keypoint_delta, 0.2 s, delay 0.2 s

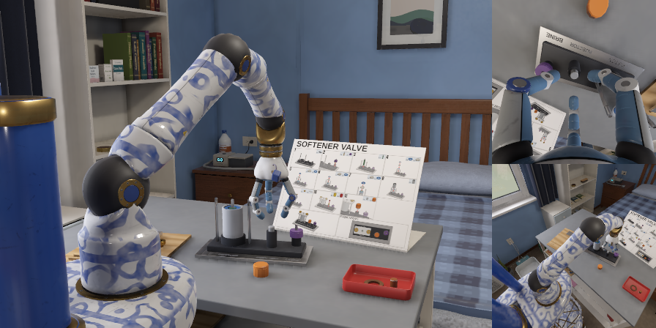R 60 383 1337, 0 100 0, -91 0 41, 51, tips 0 -33 147, 28 16 146, -29 17 147. Base. Camera 510, 0 19 98, 100 2 0

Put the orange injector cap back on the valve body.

R482499430514500519485499479t500496500i504502500m497502500
